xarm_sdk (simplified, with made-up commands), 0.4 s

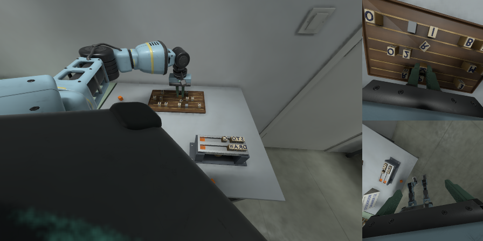R 402 -158 394, 0 0 -100, 0 -100 0, 110. L 530 485 27, 0 0 -100, -73 69 0, 17. Base. Head 50 51. Camera 173 58 478, 41 48 -78, 76 -65 0
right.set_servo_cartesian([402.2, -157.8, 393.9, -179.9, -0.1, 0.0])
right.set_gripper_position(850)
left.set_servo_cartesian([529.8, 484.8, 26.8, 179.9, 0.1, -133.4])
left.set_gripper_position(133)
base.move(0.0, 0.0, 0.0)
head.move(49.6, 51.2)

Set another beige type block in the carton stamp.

left.set_servo_cartesian([529.8, 484.7, 36.9, 179.9, 0.1, -133.4])
left.set_gripper_position(0)
base.move(-0.1, 0.1, 0.0)
head.move(49.5, 51.1)
